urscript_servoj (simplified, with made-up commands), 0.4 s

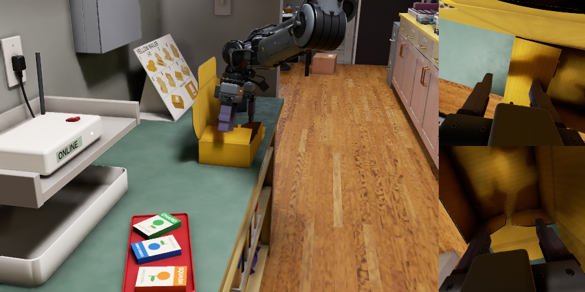R joints -7 9 -28 84 -12 -72 -44, 316 -113 880, 1 0 -100, 100 -9 1, 75. L joints 3 10 -60 83 45 -83 13, 316 92 915, 10 26 -96, -3 -97 -26, 62. Torso joints 718. Base. Camera 62 1352 1350, 20 -91 -36, -98 -21 0
right: servoj([-0.1302, 0.1501, -0.4908, 1.4639, -0.2153, -1.2615, -0.7657])
right: rq_move(51)
left: servoj([0.0515, 0.1796, -1.0426, 1.4423, 0.7812, -1.4530, 0.2244])
left: rq_move(86)
set_torso([0.718])
set_base([0.000, 0.000, 0.0000])

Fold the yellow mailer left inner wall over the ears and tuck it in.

right: servoj([-0.1258, 0.1458, -0.4913, 1.4316, -0.2181, -1.2468, -0.7701])
right: rq_move(49)
left: servoj([0.0099, 0.0834, -0.9159, 1.2625, 0.6733, -1.3034, 0.2288])
set_torso([0.717])
set_base([0.000, 0.000, -0.0001])
